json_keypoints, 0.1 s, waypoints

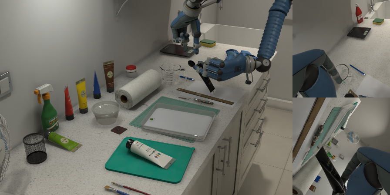R 757 -74 171, 100 1 9, -1 100 0, 16, tips 28 46 197, 28 103 199, 11 72 101, -19 68 90. L 815 -83 254, -17 1 -98, -85 51 15, 38, tips 26 -31 198, 27 -119 200, 11 -70 120, -19 -65 107. Camera 106 1664 938, 43 -78 -45, -88 -47 -2
{"right": {"points": [637.6, -75.1, 161.0, 757.3, -92.2, 171.3, 757.1, -56.2, 171.4], "thumb": [27.8, 45.6, 197.4], "index": [28.4, 102.6, 199.4], "middle": [11.1, 72.3, 101.3], "ring": [-18.6, 68.4, 90.2]}, "left": {"points": [835.6, -83.9, 372.0, 790.3, -68.6, 258.3, 839.2, -97.9, 249.5], "thumb": [26.3, -31.1, 197.9], "index": [26.7, -119.3, 199.9], "middle": [10.9, -70.0, 119.6], "ring": [-18.5, -64.7, 106.5]}}

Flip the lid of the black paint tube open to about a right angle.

{"right": {"points": [645.0, -151.0, 177.1, 764.1, -160.5, 161.3, 763.9, -140.1, 161.4], "thumb": [30.2, 77.4, 187.1], "index": [33.7, 70.9, 188.5], "middle": [11.1, 71.7, 101.6], "ring": [-18.5, 66.6, 91.5]}, "left": {"points": [824.1, 0.7, 402.0, 779.0, 15.6, 288.2, 827.4, -13.3, 279.5], "thumb": [26.3, -31.4, 198.0], "index": [26.9, -119.1, 199.9], "middle": [11.1, -70.4, 118.9], "ring": [-18.5, -64.7, 106.0]}}
